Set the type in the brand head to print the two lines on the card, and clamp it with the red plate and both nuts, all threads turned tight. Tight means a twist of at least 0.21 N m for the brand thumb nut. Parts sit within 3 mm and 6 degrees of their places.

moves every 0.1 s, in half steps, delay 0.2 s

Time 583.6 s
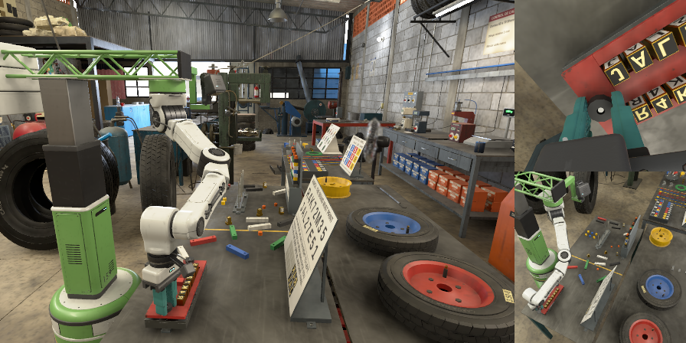C514 R444626416500600500558500582025e465550494

R503498501500598500500
R502498499500562500500e501494497
R502498499500524500500
hold
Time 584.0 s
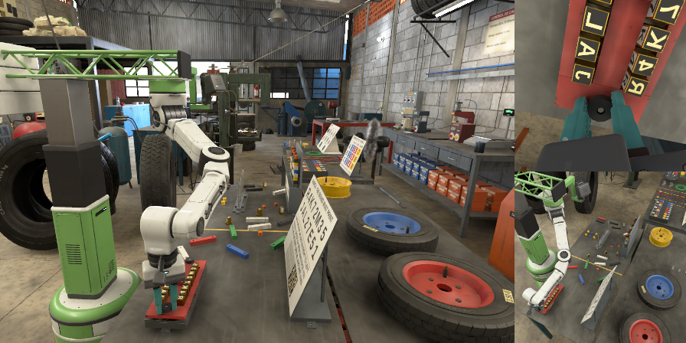C514 R444626416500600500595500530025e465549494

hold
R501498502500498500510
R501500502500490500506
R500500500500452500500
R500500500500412500500
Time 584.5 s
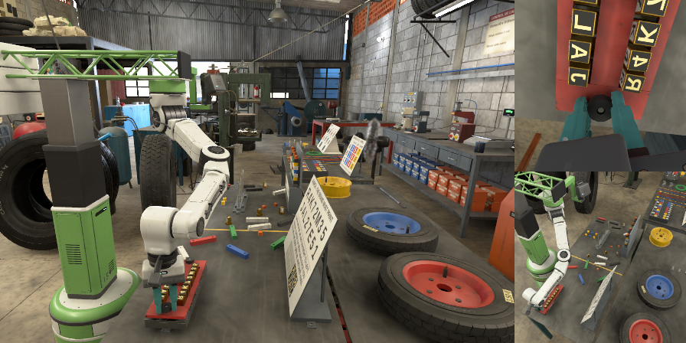C514 R444626416500600500596500529025e465549494

R500500500500392500500e500502500
R500500500500388500500
R500498500500388500500
R500498500500388500500
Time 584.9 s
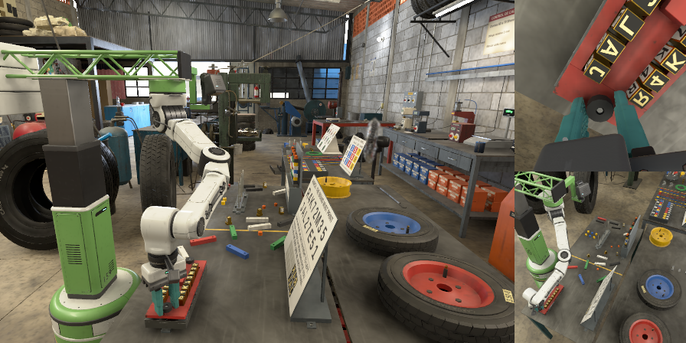C514 R444626416500600500560500580031e465550494

R500498500500388500500e497504499
R498500501500388500500
R500500500500386500500
R500500500500386500500e497504499
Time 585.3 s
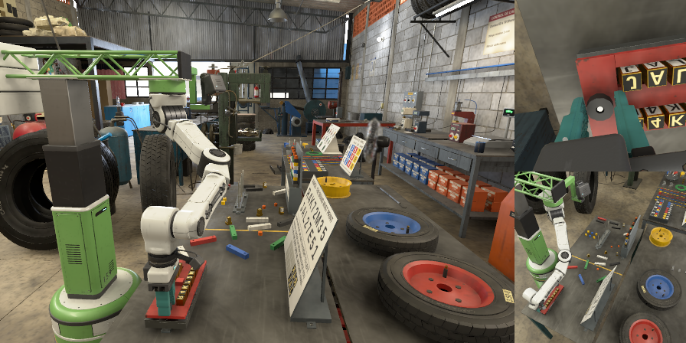C514 R444626416500600500481500598031e465551495

R500500500500388500500
R498498501500388500500
R498500501500388500500e498506501
R500500500500388500500
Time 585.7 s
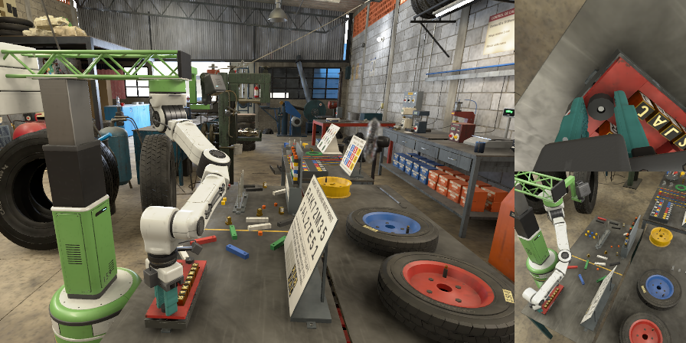C514 R444626416500600500414500551031e464553495

R502498499500388500500
R500498500500388500500
R498500501500388500500e497508504
R498500501500388500500
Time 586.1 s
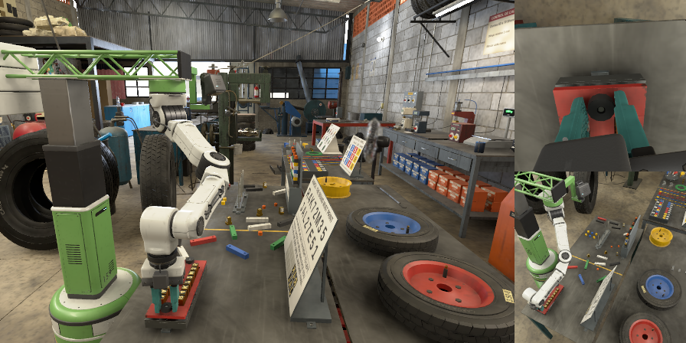C514 R444626416500600500404500471031e464555496

R502498499498388501500
R500500500498388501500e499508503
R501500502500388500500
R500500500500388500500
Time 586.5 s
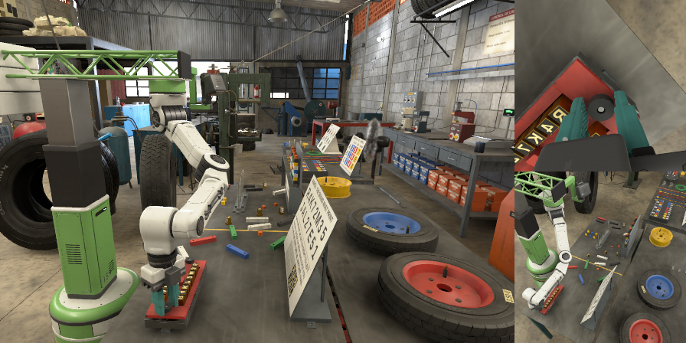C514 R444626416500600500457500410031e463557496

R498500501500386500500
R500498500500388500469e496508502
R500500500500388500500
R500500500500396500500
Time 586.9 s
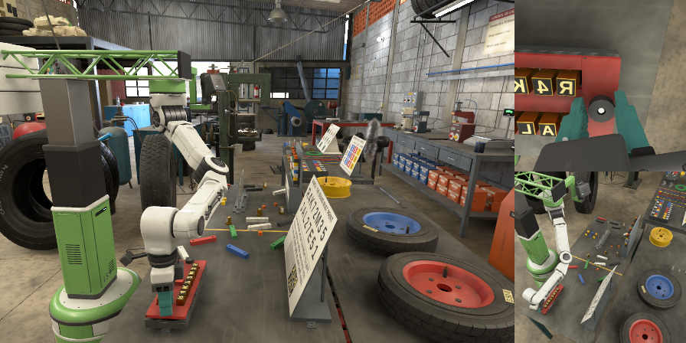C514 R444626416500600500539500408031e462559497

R498500501498434501500
R500498500498484501500
R500500500500542500500e505488497
R500500500502588499500
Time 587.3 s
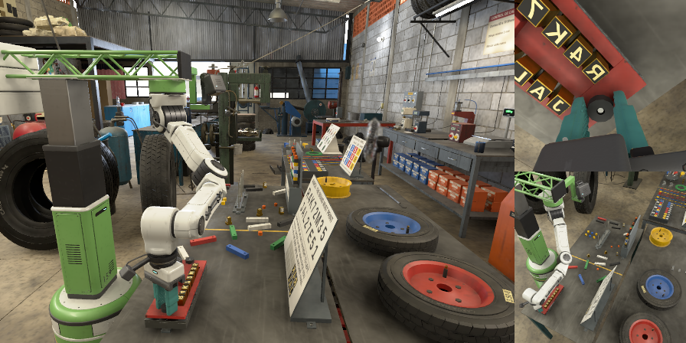C514 R444626416500600500584500445027e461561498

R500500500500608500500
R500500500500612500500
R500500500500612500500e505486497
R500500500500612500500
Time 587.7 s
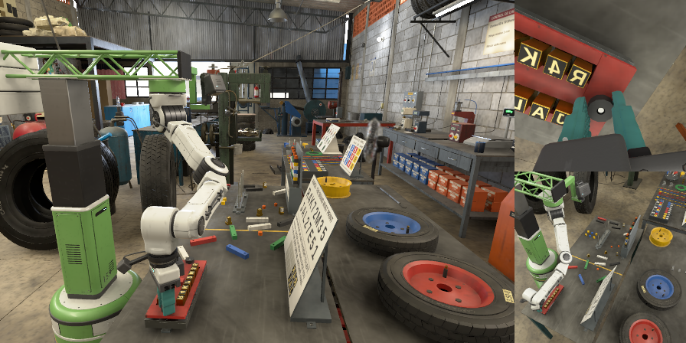C514 R444626416500600500535500406027e462559497

R501500502499612498500
R501500502499612498500
R499500503500614500500e507486496
R499498503502614499500
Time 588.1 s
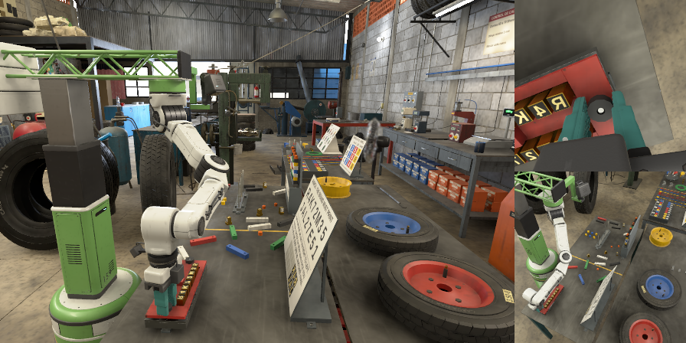C514 R444626416500600499455500411027e463556496

R499498503502612499500
R499498503502612499500
R501498502502612499500
R501498502500612500500e505486497
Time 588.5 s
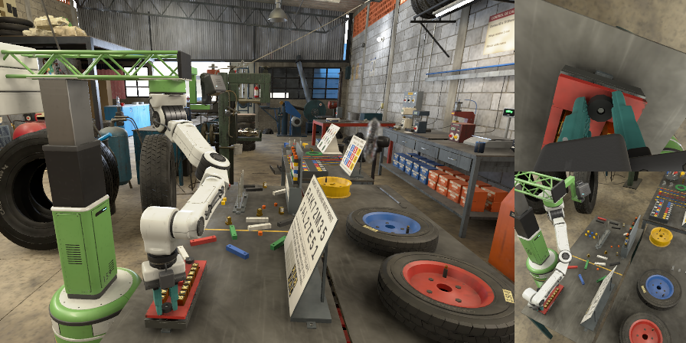C514 R444626416500600500403500474027e464554496

R501498502500612500500
R501498502502612499500
R501498502501612497500
R501498502499612498500e504492498
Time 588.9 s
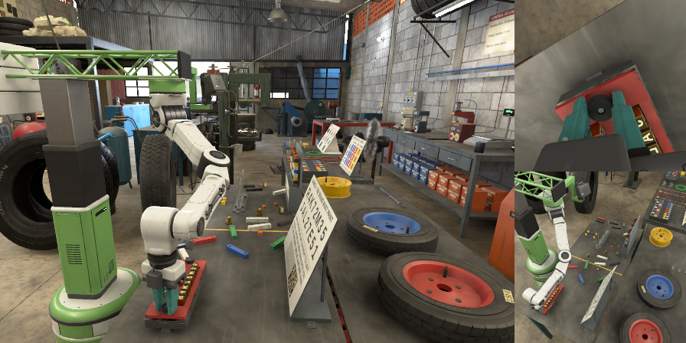C514 R444626416499600500411500545027e465552495

R501498502500612500500
R501498502500612500500
R501498502500614500500e505486497
R503498501500614500500
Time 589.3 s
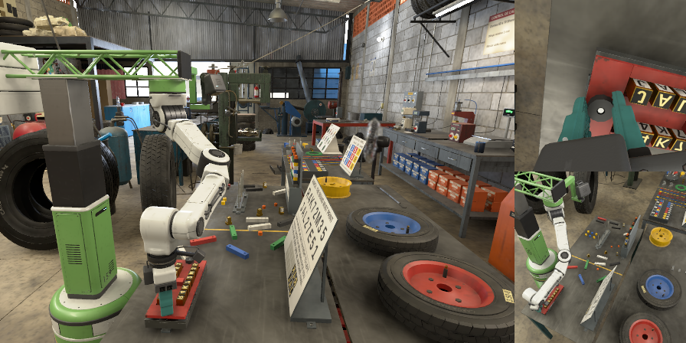C514 R444626416500600500483500599027e465551495

R503498501499612498500
R503498501499612498500
R503498501500612500500
R503498501500604500500e503488496
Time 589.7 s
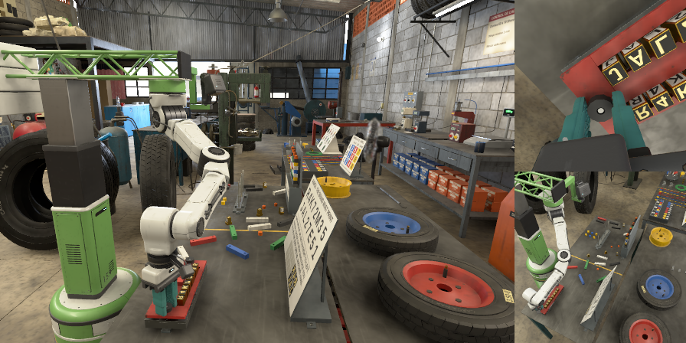C514 R444626416500600500562500578027e465549494

R501498502500566500500
hold
R500498500500504500500
hold
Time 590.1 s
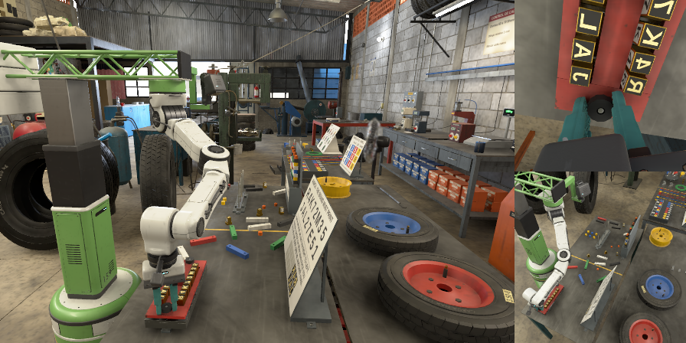C514 R444626416500600500596500529027e466548494

hold
R501498502500498500510
R503500501500492500504
R503500501500454500500
R500500500500412500500
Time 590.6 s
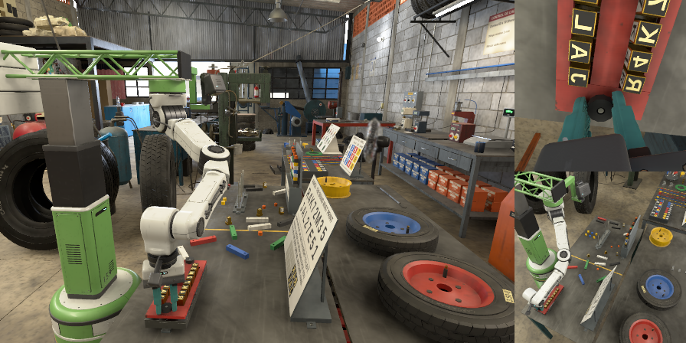C514 R444626416500600500596501529027e466548494

R500500500500390500500
R495502504503386501500e496508500
R496500502502386499500
R500498500500388500500
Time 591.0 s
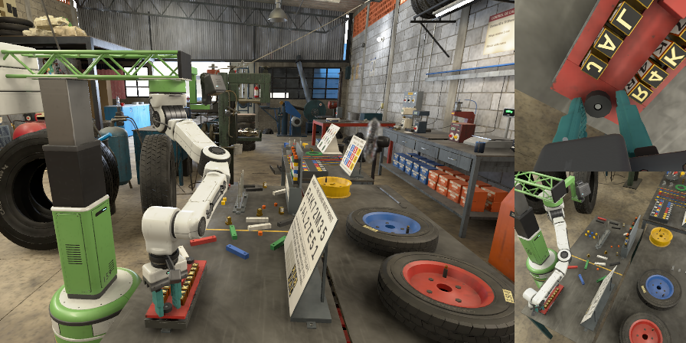C514 R444627416500600500560500580031e465550494

R500500500500388500500e499506503
R500500500500388500500
R499498498500388500500e498504501
R500498500500388500500
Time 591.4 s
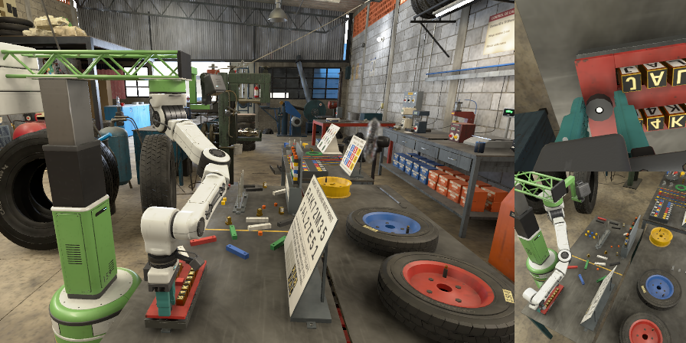C514 R444627416500600500480500598031e465551495

R500500500500388500500e499504503
R498500501500388500500
R501500502500388500500
R500500500500388500500e498506501
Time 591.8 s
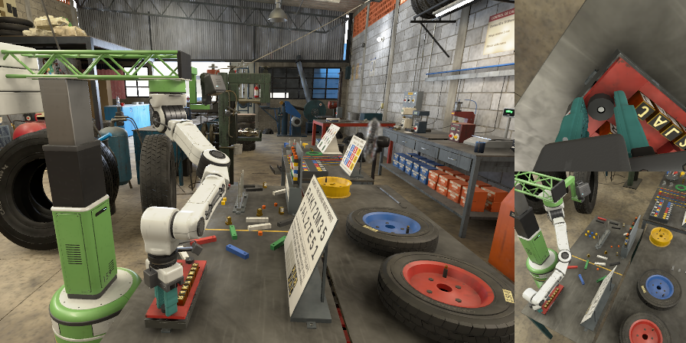C514 R444627416500600500414500552031e464553495

R500498500500388500500
R500498500500388500500
R500500500500388500500
R500500500500388500500e496506502
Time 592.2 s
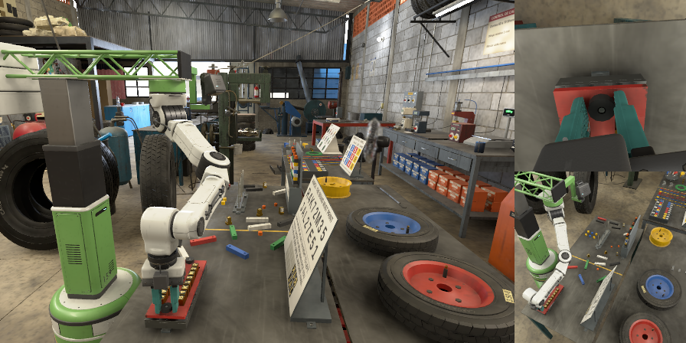C514 R444627416500600500404500471031e464555496

R498500501500388500500
R500498500500388500500
R498500501500388500500e497510504
R500500500500388500500
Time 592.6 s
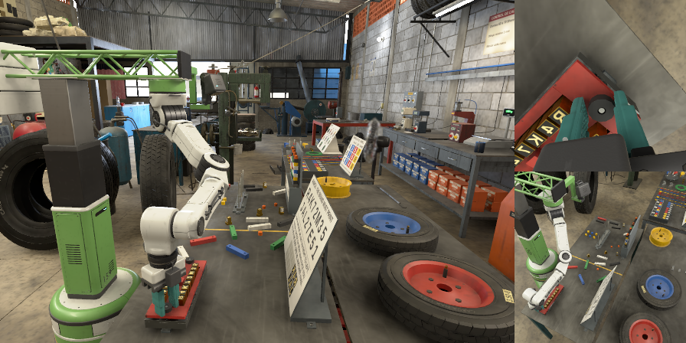C514 R444627416500600500457500410031e463557496

R500498500500388500500
R500498500500388500469e497508504
R498500501500388500500
R500500500500396500500
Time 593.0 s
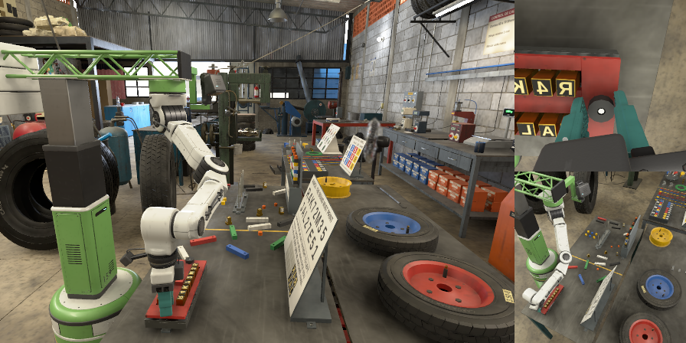C514 R444626416500600500538500407031e462559497

R500500500500434500500
R500500500499484498500
R500500500497542499500
R500500500500588500500e508486498
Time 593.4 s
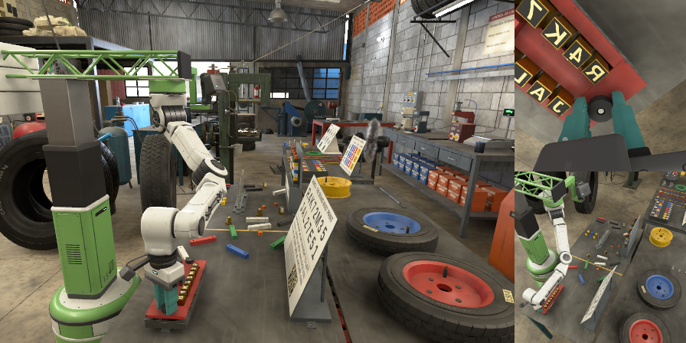C514 R444627417500600500583500445026e461561497

R500500500500608500500
R500500500500612500500
R500500500500612500500
R498500501500612500500e505484496
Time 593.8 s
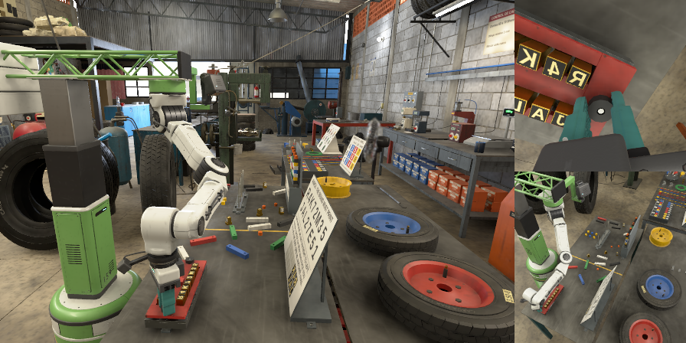C514 R444627416500600500535500406025e463558497

R498500501500612500500
R499500503500612500500
R499500503500612500500
R499498503500612500500e505488497
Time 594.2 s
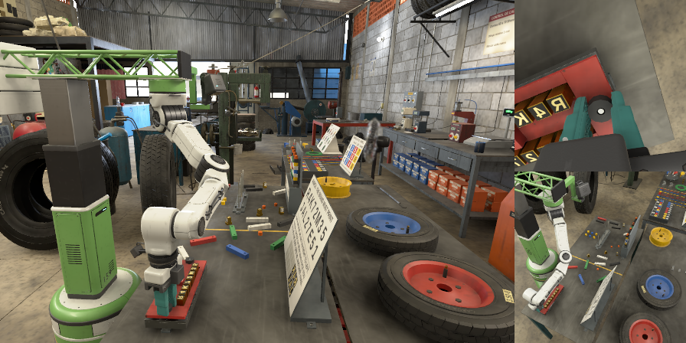C514 R444627416500600500454500411025e463556496

R499498503499612498500
R499498503499612498500
R499498503502612499500
R500498504502610499500e505488496
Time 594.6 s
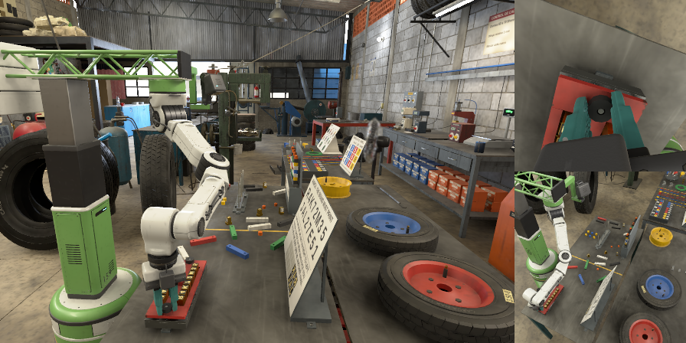C514 R444627416500600499403500474025e464554496

R502498504502610499500
R502498504502612499500
R502498504501612497500
R502498504501612497500e504488498
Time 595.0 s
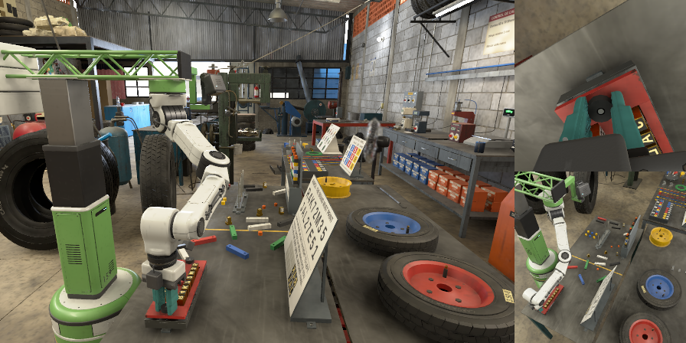C514 R444627416499600500415500553025e464553495

R502498504499612498500
R504498503499612498500
R504498503499612498500e505488497
R503498501499612498500
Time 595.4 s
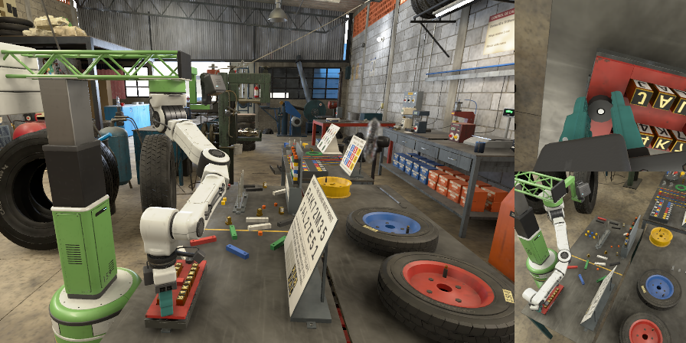C514 R444627416499600500483500598025e465551495

R503498501499612498500
R503498501499612498500
R503498501499612498500
R503498501500606500500e503490496
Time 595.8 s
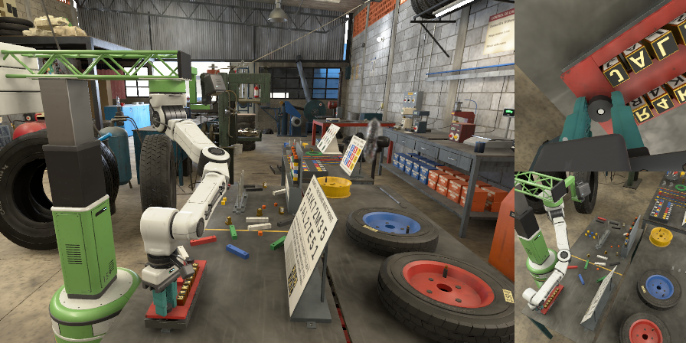C514 R444627416500600500561500580025e465550494

R503498501500568500500
hold
R501498502500506500500
hold
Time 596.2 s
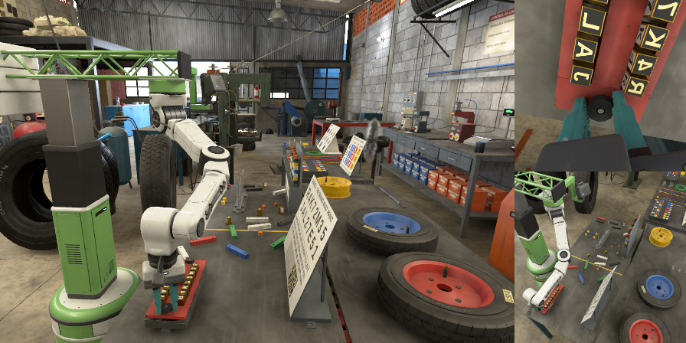C514 R444627416499600500595501532027e466548494

hold
R501498502502500499510
R501498502502500499504
hold
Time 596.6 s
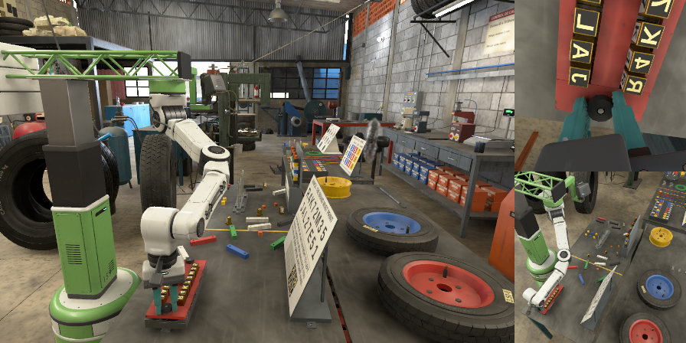C514 R444627416500600500595501530027e465548494

hold
R500500500500492500500
R499500498500456500500
R500500500500416500500
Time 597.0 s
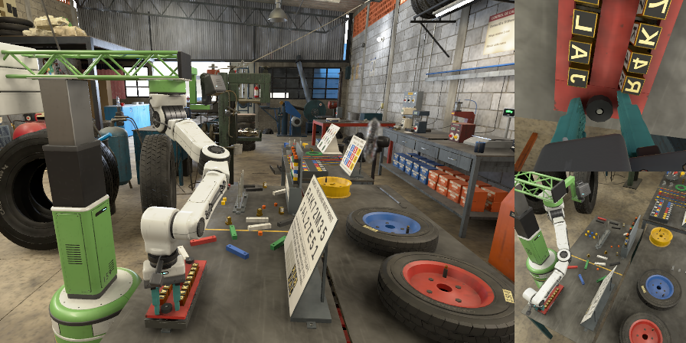C514 R444627417500600500595500532037e465548494

R498500501500398500500
R490500507501394502500e500502500
R487500509504392503500
R503498501500392500500
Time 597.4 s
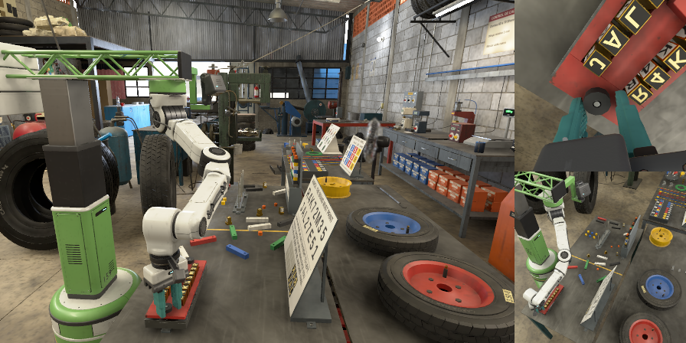C514 R444627416500600500554501584031e465550494

R500500500500392500500
R500500500500394500500e497504499
R500500500500394500500
R500498500500394500500
